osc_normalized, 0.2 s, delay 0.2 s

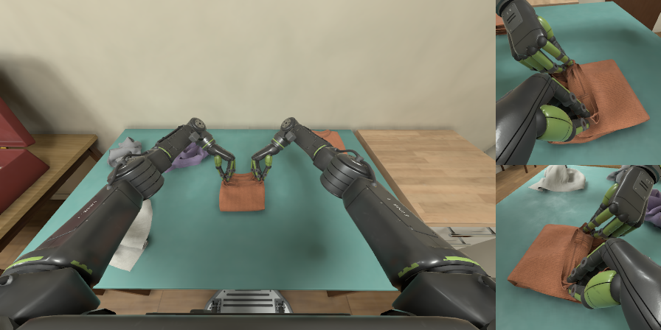R 507 -50 847, -58 4 -82, 7 100 0, 0, tips 14 40 124, 23 52 126, 4 52 125, -13 47 122, -28 49 109. L 506 89 845, -58 -4 -82, -8 100 1, 0, tips 16 -40 125, 23 -52 126, 4 -49 125, -13 -47 122, -28 -49 110. Base. Head 0 48. Camera 104 1 1370, 67 0 -74, 0 -100 0

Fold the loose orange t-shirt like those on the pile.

[0.000, 0.000, 0.000, 0.000, 0.000, 0.000, 0.69, -0.004, -0.130, 0.025, 0.005, 0.113, 0.019, -0.001, 0.076, 0.006, -0.003, 0.082, 0.006, 0.000, 0.073, 0.000, 0.000, 0.000, 0.000, 0.000, 0.000, 0.000, 0.71, -0.008, 0.134, 0.027, 0.004, -0.115, 0.019, -0.002, -0.078, 0.009, 0.000, -0.076, 0.000, 0.000, -0.070, -0.003, 0.000, 0.000, 0.000, 0.000, 0.000]
